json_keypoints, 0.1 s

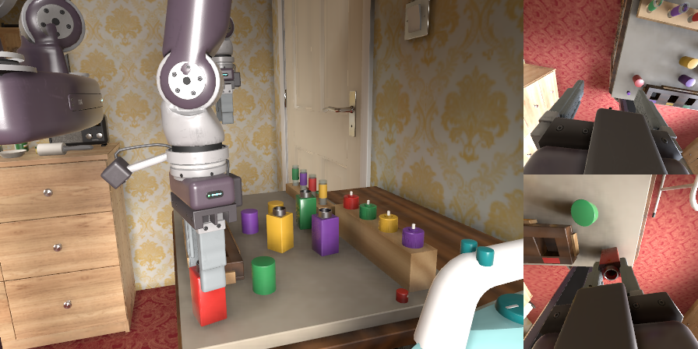R 292 -239 81, 0 0 -100, 23 -97 0, 33. L 409 320 227, 1 0 -100, -1 -100 0, 94. Base. Camera 262 -658 291, 23 95 -22, 97 -25 -4
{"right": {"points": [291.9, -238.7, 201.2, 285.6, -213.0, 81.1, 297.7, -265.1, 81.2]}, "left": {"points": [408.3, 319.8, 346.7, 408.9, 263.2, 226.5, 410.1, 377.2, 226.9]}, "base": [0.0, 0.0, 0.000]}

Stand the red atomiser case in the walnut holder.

{"right": {"points": [292.1, -236.8, 208.4, 289.6, -227.4, 88.4, 294.1, -246.9, 88.4]}, "left": {"points": [408.5, 319.9, 346.6, 409.1, 263.3, 226.4, 410.2, 377.3, 226.7]}}
